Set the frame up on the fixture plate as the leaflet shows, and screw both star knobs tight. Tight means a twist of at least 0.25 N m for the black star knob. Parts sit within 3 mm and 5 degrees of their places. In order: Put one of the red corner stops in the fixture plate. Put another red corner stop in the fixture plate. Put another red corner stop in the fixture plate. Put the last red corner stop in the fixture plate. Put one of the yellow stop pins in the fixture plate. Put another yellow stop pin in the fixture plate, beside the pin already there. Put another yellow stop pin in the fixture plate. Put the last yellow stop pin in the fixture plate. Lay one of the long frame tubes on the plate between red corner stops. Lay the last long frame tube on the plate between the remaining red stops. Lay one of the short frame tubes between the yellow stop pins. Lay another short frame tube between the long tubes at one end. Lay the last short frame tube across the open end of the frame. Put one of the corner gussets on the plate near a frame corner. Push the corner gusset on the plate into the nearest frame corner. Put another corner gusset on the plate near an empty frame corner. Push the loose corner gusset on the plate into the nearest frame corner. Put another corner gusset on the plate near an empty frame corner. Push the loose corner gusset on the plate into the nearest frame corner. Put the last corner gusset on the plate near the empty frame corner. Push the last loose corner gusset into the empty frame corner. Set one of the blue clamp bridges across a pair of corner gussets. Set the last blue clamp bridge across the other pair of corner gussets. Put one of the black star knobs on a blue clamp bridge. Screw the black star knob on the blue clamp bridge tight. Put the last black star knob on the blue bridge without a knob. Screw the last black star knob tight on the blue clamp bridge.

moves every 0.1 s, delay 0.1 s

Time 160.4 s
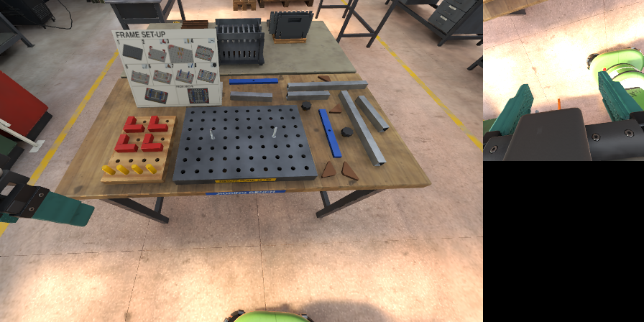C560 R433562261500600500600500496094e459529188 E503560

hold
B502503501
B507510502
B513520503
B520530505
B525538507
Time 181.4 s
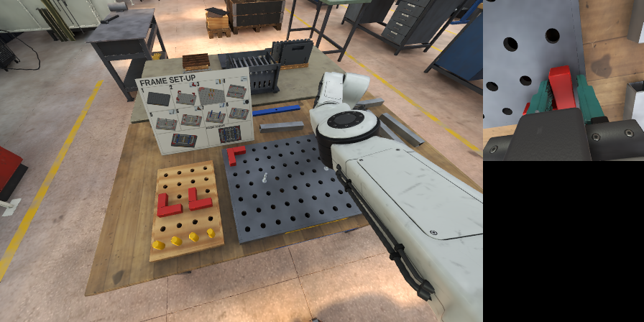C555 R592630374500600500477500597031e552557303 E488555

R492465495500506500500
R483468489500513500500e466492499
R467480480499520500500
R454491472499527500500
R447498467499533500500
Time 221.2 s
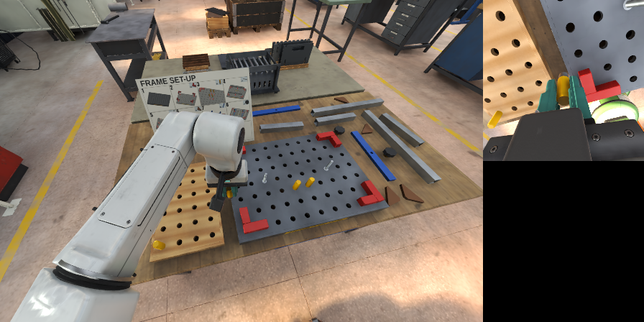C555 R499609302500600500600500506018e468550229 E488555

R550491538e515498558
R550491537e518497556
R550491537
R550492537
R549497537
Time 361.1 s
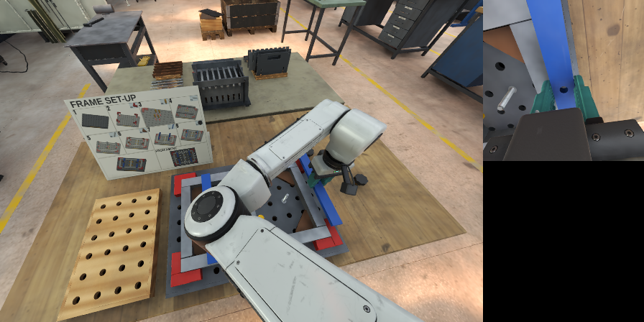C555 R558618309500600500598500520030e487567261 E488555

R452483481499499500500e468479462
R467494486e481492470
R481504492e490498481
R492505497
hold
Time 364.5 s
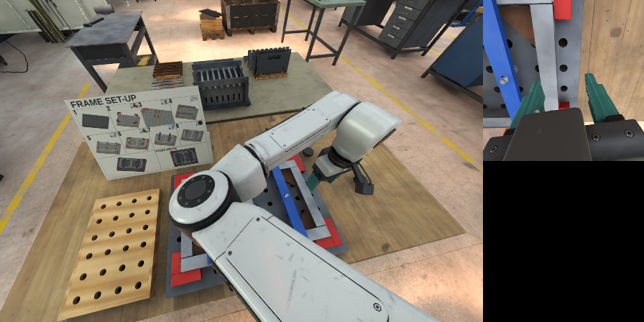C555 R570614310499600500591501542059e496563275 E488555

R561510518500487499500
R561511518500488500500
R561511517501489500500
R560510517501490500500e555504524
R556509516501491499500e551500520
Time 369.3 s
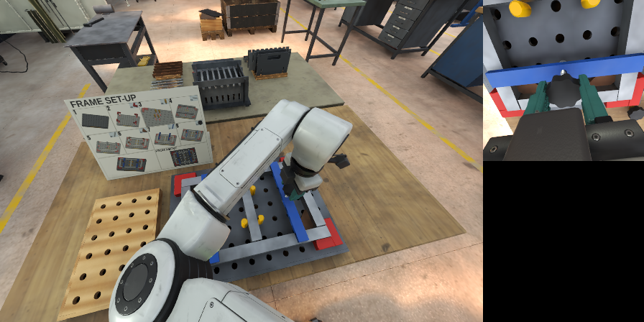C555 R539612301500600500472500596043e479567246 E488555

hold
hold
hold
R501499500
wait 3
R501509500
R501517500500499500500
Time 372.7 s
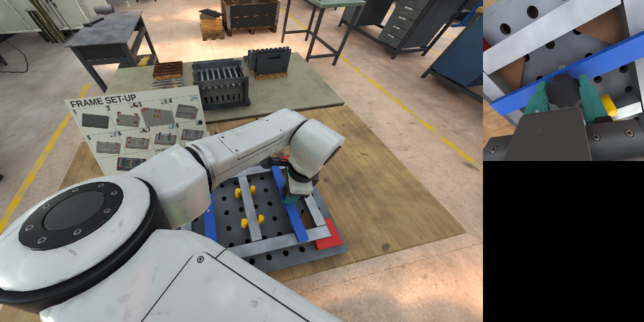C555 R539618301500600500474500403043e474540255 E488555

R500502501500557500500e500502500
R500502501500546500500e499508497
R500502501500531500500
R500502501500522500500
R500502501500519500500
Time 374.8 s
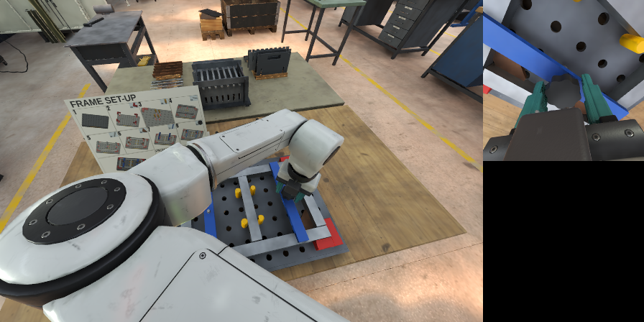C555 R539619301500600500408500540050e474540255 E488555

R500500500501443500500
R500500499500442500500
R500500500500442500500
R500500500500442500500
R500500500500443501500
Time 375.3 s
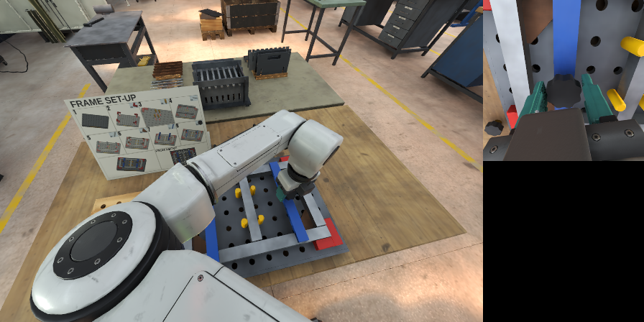C555 R539619301500600500420500440050e474550251 E488555

R501500499500443500500
R501500500500442500500
R500500500500442500500
R500500500500443501500e505519494
R500499500500443500500
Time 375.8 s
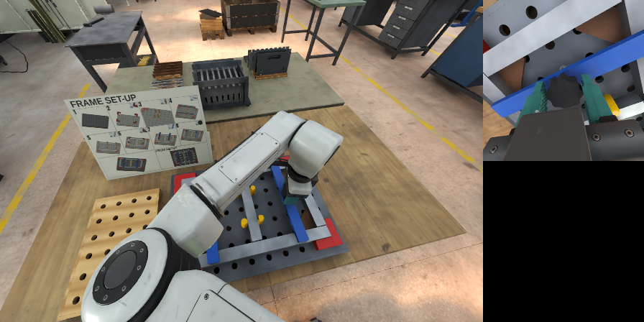C555 R539619301500600500513500401050e477562247 E488555

R500500500500442500500
R500500499499442500500
R500500499499442500500
R500500500500443500500e511523494
R500500500500443501500
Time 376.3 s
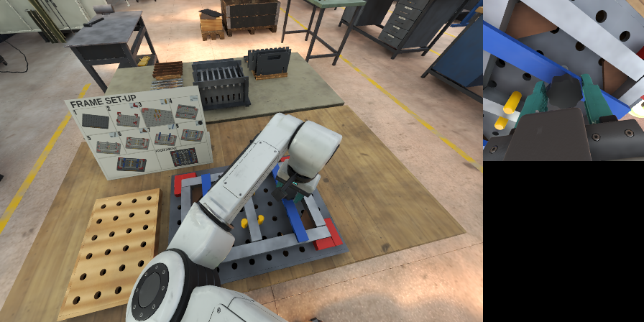C555 R539619301501600500593500462050e482575243 E488555

R500500500500443501500
R501500500500444500500e516524494
R500500500500446500500e508512497
R500500500500448500500e503504499
R500499500500448500500e501501500
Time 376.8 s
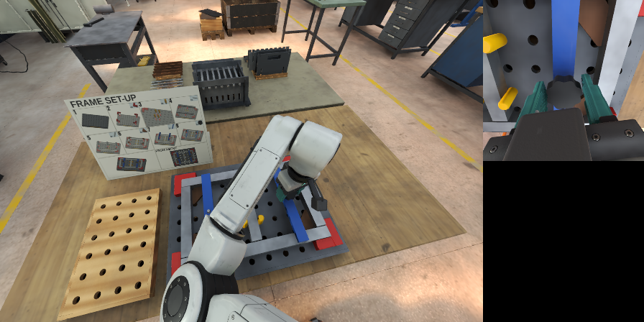C555 R539619301500600500575500566050e488584241 E488555

R501499500500448500500e500499501
R500500500500448500500e499498501
R500500500500448500500e502502499
R500500500500447500500e501502499
R501500500500454500482e503505499
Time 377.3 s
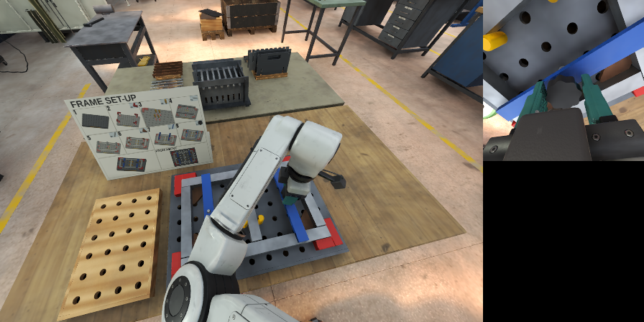C555 R539619301500600500490500599050e488584241 E488555

R500500499500473500500
hold
hold
hold
hold
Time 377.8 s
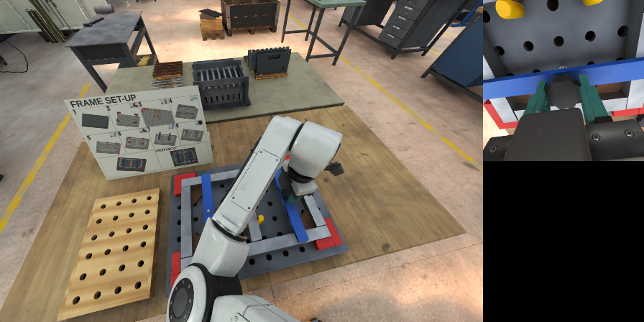C555 R539619301500600500475500597043e489586240 E488555

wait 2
R500500501500525500500
R500500501500549500500e483476507
R500500501500560500500
R500500501500561500500
R500500501500562500500e485470508
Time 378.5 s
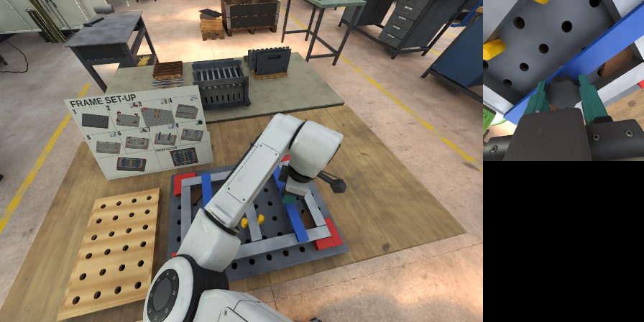C555 R539619301500600500551500586043e482575243 E488555

R500500501500562500500
R500500501500561500500
R500500501500561500500e490474509
R500500501500562500500
R500500501500562500500
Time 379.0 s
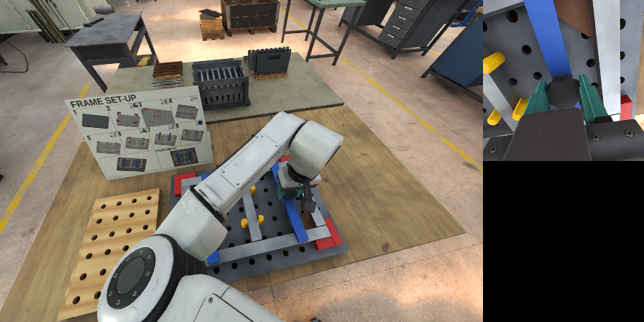C555 R539619301500600500600500492043e477561247 E488555

R500500501500561500500e493474508
R500500501500561500500
R500500501500562500500
R500500501500562500500
R500500501500562500500e498479508
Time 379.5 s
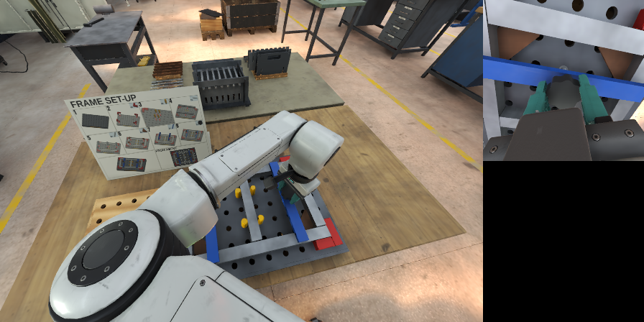C555 R539619301500600500537500407043e474550251 E488555

R500500501500561500500
R500500501500561500500
R500500501500561500500e500480508
R500500501500561500500e500487505
R500500501500560500500e500498501
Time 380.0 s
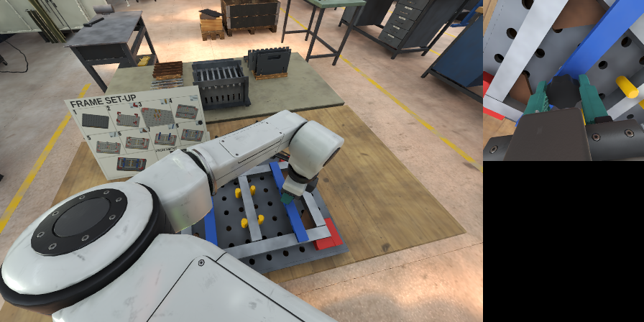C555 R539619301500600500433500426043e474541255 E488555

R500500501500559500500
R500500501500558500500e500501500
R500500501500559500500e500503499
R500500501500559500514
R500500501500541500507
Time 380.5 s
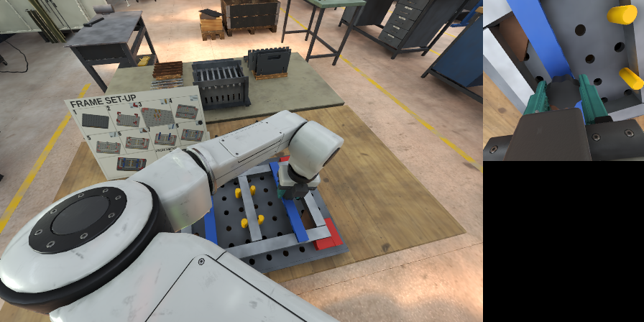C555 R539619301500600500403500523043e474540255 E488555

R500500501500518500500
hold
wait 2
R500499499
hold
hold
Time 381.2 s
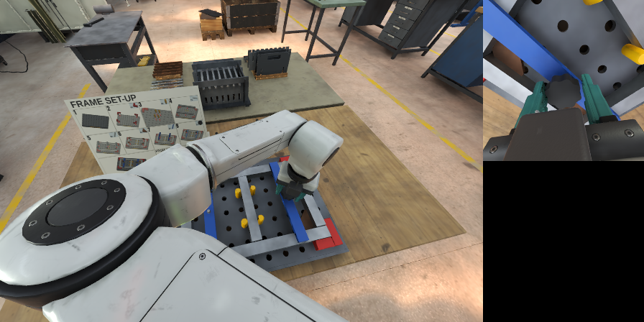C555 R539619301500600500407500538050e474539255 E488555

hold
R500500500500477500500
R500500500500453500500
R500500500500443500500
R500500500500443500500e501515495
R501500500500442500500
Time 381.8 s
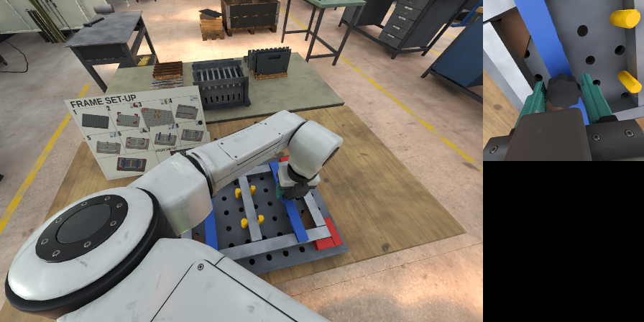C555 R539619301500600500403500475050e474545252 E488555

R500500500500442500500
R500499500500442500500
R500499500500443501500
R501500500500443501500
R500500499500442500500e504518494
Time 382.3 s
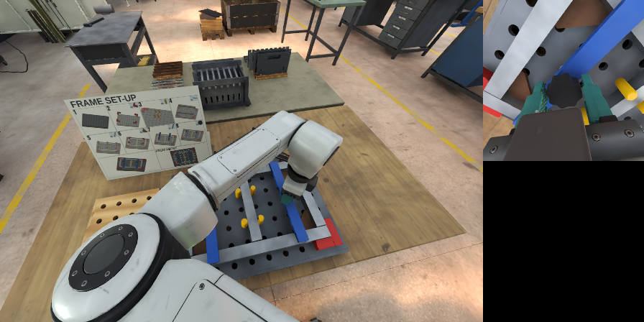C555 R539619301500600500474500403050e475556249 E488555

R500500500500442500500
R500500500500443500500
R500500500500443500500
R500500499500442500500
R501500500500442500500
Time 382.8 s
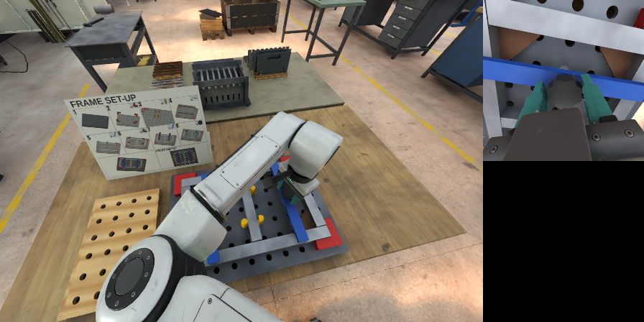C555 R539619301500600500572500430050e479568245 E488555

R501500500500442500500e511523494
R500500500500443500500
R500500500500443500500
R500499500500442500500
R500499500500442500500e515522495
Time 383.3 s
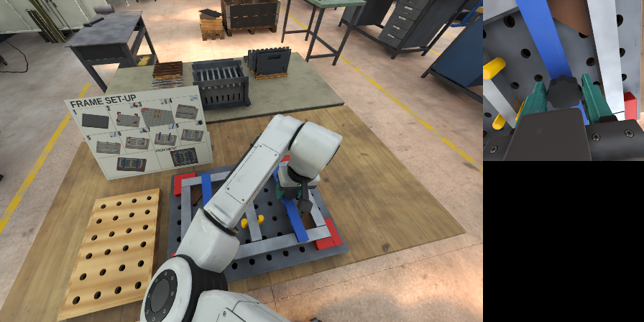C555 R539619301500600500596500528050e486582241 E488555

R500500500500445500500e507510498
R500500500500447500500e500500501
R500500500500448500500e499499500
R500500499500448500500e500500500
R500500499500447500500e500499500
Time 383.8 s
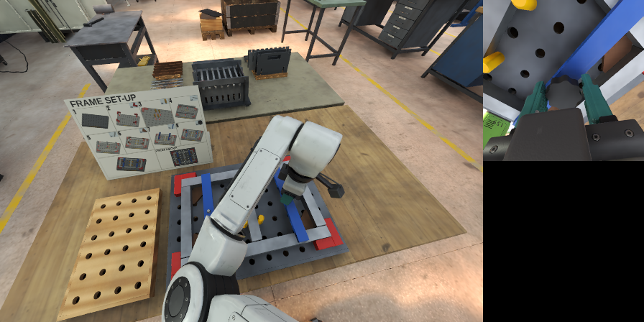C555 R539619301500600500528500596050e488584240 E488555

R500499500500447500500e506507499
R501499500500457500482
R501500500500478500500
R500500500500494500500
hold
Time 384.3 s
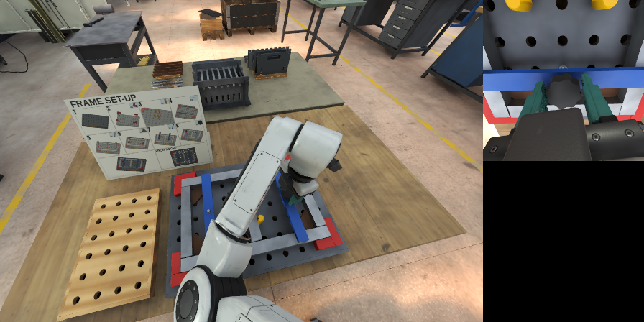C555 R539619301500600500461500592050e491588240 E488555

hold
hold
hold
hold
R500500501500523500500e490487503
R500500501500547500500
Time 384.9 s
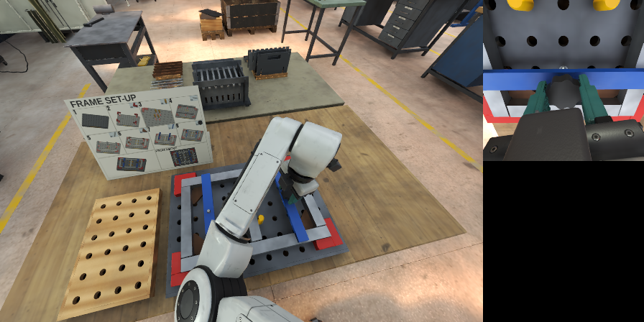C555 R539619301500600500464500593043e490586240 E488555

R500500501500557500500
R500500501500558500500e481472507
R500500501500559500500
R500500501500559500500
R500500501500558500500e487473508
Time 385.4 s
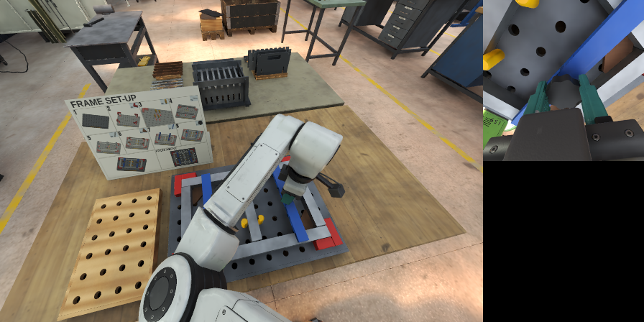C555 R539619301500600500561500579043e481573244 E488555

R500500501500558500500
R500500501500558500500
R500500501500559500500e491475508
R500500501500559500500
R500500501500558500500
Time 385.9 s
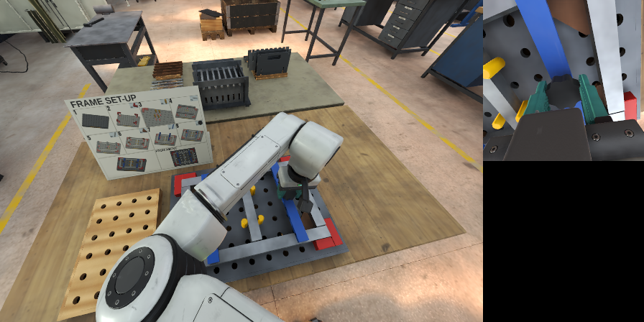C555 R539619301500600500599500486043e476560248 E488555

R500500501500558500500e495477508
R500500501500558500500
R500500501500559500500
R500500501500559500500e498478509
R500500501500558500500
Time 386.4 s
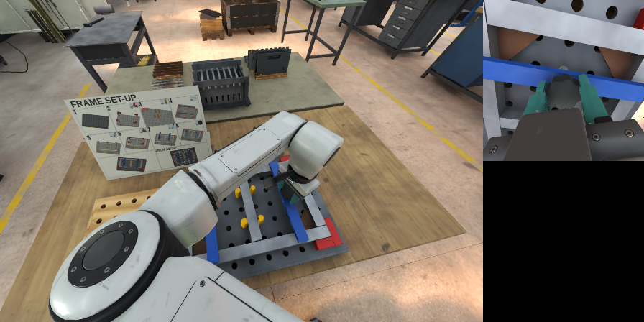C555 R539619301500600500537500407043e474548252 E488555

R500500501500558500500
R500500501500559500500
R500500501500559500500e501482508
R500500501500558500500e500487505
R500500501500558500500e500498501
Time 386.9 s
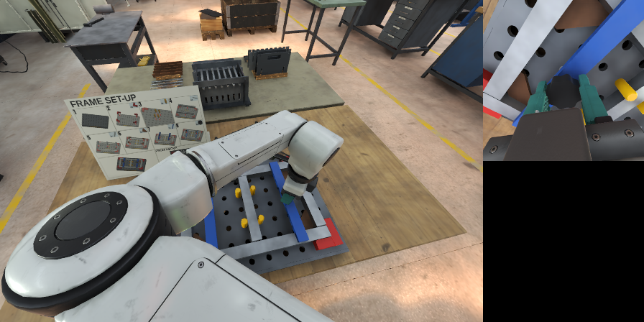C555 R539620301500600500437500422043e474540255 E488555

R500500501500558500500
R500500501500558500500e500504499
R500500501500559500500
R500500501500555500515
R500500501500535500507
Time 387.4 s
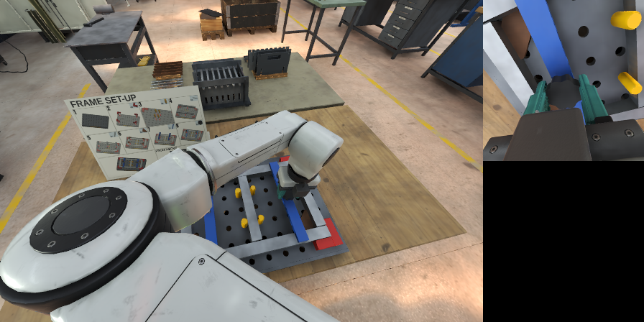C555 R539620301500600500401500515043e474539255 E488555

hold
R500500500500503500500
hold
hold
hold
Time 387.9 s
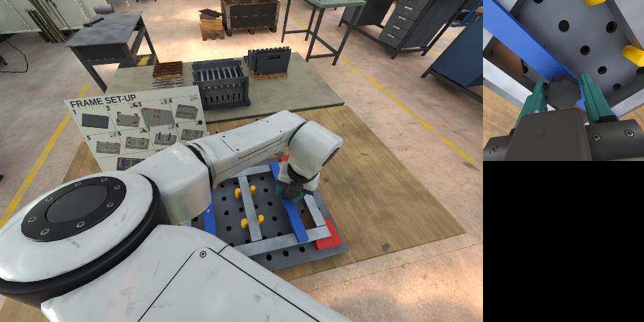C555 R539620301500600500407500536050e474539255 E488555

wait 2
R500499500500476500500
R500499500500453500500
R500500500500443500500
R500500500500443500500
R500500500500442500500
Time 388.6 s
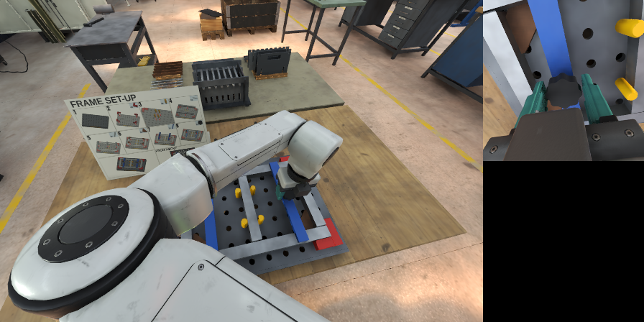C555 R539620301500600500407500462050e474545252 E488555

R500500499500442500500
R500500499500442501500
R501500500500443501500
R501499501500443500500e504518495
R500500500500442500500
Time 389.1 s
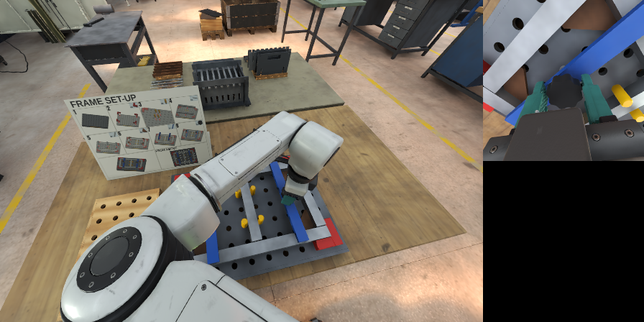C555 R539620301500600500487500401050e475556249 E488555

R499500500500442500500
R500500499500443500500
R500499500500443500500
R501500500500442500500e509522494
R501500500500442500500
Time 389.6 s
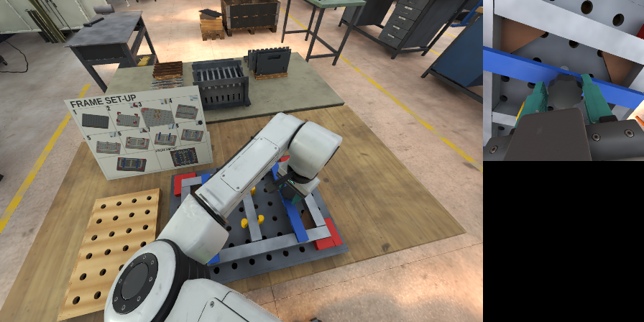C555 R539620301500600500580500440050e479569245 E488555

R500500500500443500500
R500500500500443500500
R500500499500443500500e514525494
R500500499500444500500
R500500500500446500500e513518496
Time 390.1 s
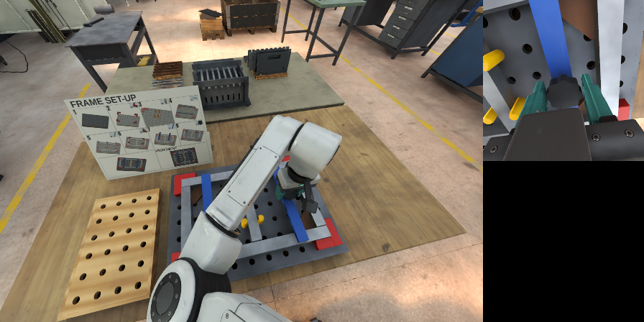C555 R539619301500600500592500540050e486582241 E488555

R501500500499447500500e508510499
R500500500499448500500e502502501
R500499500500448500500e499498501
R500499500500448500500e501501499
R500500500500448500500e501501499
